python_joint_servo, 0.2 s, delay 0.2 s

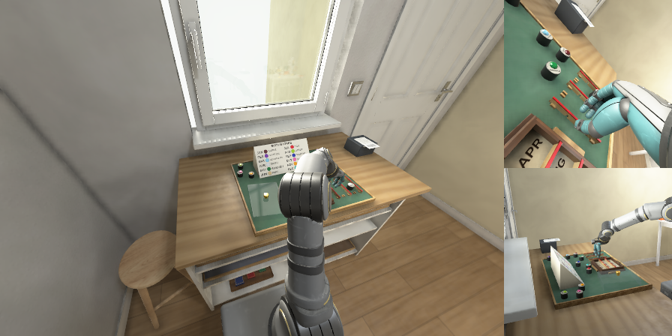R joints 0 27 -41 95 -25 40 70, 428 -352 49, 1 -9 -100, 2 -100 9, 12, tips 13 27 104, 18 52 105, 3 52 105. Torso joints 385. Base. Camera 22 134 569, 75 -22 -63, -28 -96 0
arm.servo_j([0.006, 0.473, -0.720, 1.656, -0.428, 0.706, 1.227])
arm.gripper.move(0.012)
arm.move_thumb(0.013, 0.027, 0.104)
arm.move_index(0.018, 0.052, 0.105)
arm.move_middle(0.003, 0.052, 0.105)
torso.move(0.385)
base.move(0.000, 0.000, 0.000)

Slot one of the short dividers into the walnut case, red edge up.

arm.servo_j([0.008, 0.498, -0.718, 1.667, -0.426, 0.677, 1.244])
arm.gripper.move(0.013)
arm.move_index(0.017, 0.051, 0.105)
